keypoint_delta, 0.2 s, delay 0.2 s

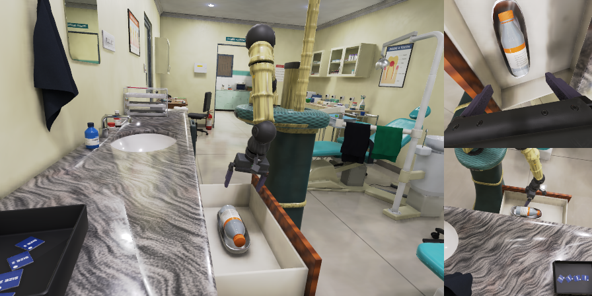R 96 364 812, -21 95 24, -97 -17 -17, 110. Camera 1265, 2 27 96, 100 -6 0

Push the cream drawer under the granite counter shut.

R507499504499501500499500500
